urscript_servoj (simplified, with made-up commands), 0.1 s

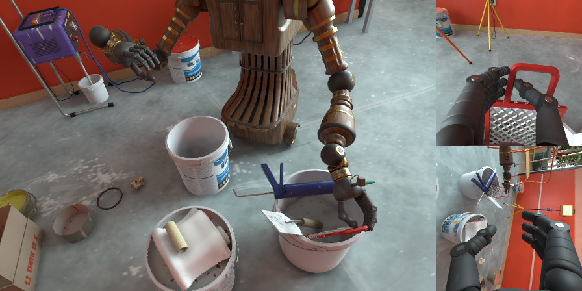R joints 34 25 104 96 -97 -42, 552 -150 746, 8 92 -37, 3 37 93, 45, tips 0 -32 145, 23 30 146, 0 30 146, -23 30 146. L joints 6 30 77 -29 -37 158, 632 610 403, 70 60 -38, 65 -76 1, 9, tips 0 17 145, 23 -8 147, 0 -10 147, -23 -12 147. Torso joints 345. Camera 1145 510 1204, -57 -42 -71, -48 87 -13
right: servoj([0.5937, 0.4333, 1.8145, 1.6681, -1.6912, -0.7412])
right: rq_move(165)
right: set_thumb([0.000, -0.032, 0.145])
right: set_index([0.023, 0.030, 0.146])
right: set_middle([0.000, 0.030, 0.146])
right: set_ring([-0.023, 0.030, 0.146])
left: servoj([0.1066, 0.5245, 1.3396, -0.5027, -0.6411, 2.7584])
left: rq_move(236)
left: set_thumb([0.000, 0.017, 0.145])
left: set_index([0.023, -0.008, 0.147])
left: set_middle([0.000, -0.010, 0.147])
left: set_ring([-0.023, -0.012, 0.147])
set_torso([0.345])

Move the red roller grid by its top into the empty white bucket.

left: servoj([0.0885, 0.5293, 1.3723, -0.5436, -0.6486, 2.7952])
left: rq_move(255)
left: set_thumb([0.000, -0.012, 0.129])
left: set_index([0.023, 0.005, 0.140])
left: set_middle([0.000, 0.005, 0.139])
left: set_ring([-0.023, 0.003, 0.139])
